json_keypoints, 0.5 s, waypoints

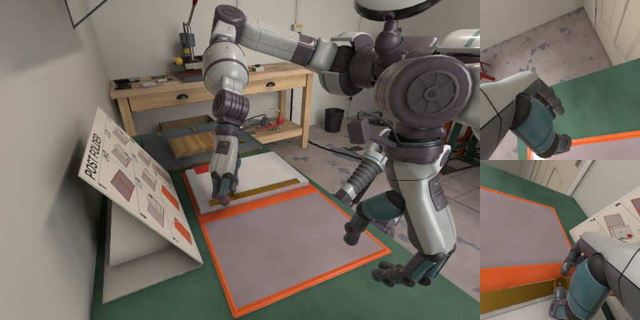R 756 -32 25, 0 0 -100, 77 64 0, 14, tips 24 34 133, 26 83 135, 8 55 93. L 705 334 109, 10 -43 -90, 7 -90 44, 41, tips 22 -28 153, 30 -88 154, 6 -89 154. Base. Camera 1020 470 434, -46 -76 -46, -84 54 -5
{"right": {"points": [755.7, -32.2, 145.3, 742.9, -43.0, 25.2, 769.3, -21.1, 25.4], "thumb": [24.3, 34.1, 132.8], "index": [25.8, 82.9, 135.4], "middle": [8.1, 54.5, 92.9]}, "left": {"points": [693.0, 385.9, 216.3, 707.5, 307.3, 121.8, 703.0, 361.6, 95.4], "thumb": [21.6, -27.6, 153.1], "index": [29.8, -88.4, 154.5], "middle": [6.3, -88.7, 154.5]}, "base": [0.0, 0.0, 0.000]}

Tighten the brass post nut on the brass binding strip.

{"right": {"points": [755.8, -33.5, 145.1, 745.0, -41.5, 25.1, 766.8, -23.9, 25.2], "thumb": [24.3, 38.2, 132.9], "index": [26.8, 77.7, 135.4], "middle": [8.1, 54.7, 92.3]}, "left": {"points": [692.9, 385.7, 216.4, 707.4, 307.2, 121.9, 702.9, 361.4, 95.5], "thumb": [21.5, -27.8, 153.1], "index": [29.8, -88.4, 154.4], "middle": [6.3, -88.5, 154.4]}, "base": [0.0, -0.1, 0.000]}
